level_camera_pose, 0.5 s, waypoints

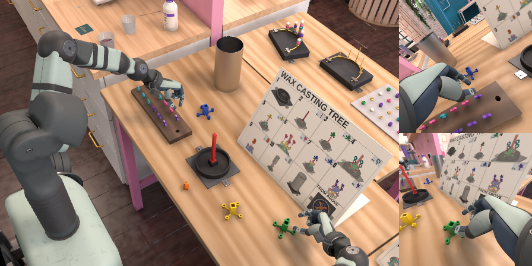R 293 1024 552, -69 62 38, 47 -1 88, 19, tips 12 17 104, 13 62 106, 5 36 63, -8 34 56. L -61 994 972, 20 95 -24, -79 1 -61, 3, tips 13 -28 104, 13 -50 104, 5 -37 62, -8 -34 55. Base. Camera 1093, 1 76 65, 100 -1 0
R573756388431562538547499588019t500500500i500500500m500500500r500500500 L485749493520595476421501439003t500500500i500500500m500500500r500500500 B500500500

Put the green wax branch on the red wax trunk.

Rm500500501r500500501 L473752510483597519424500435006t500502501i500497501m500500501r500500501
